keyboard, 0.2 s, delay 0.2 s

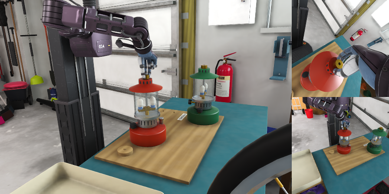R -10 171 899, -1 100 0, 29 0 96, 28, tips 12 19 104, 20 59 105, 5 60 105, -8 33 53, -18 33 48. Base. Camera 1281, -1 28 96, 100 4 0

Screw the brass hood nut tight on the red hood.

> w1 q1 ring 0 0 2
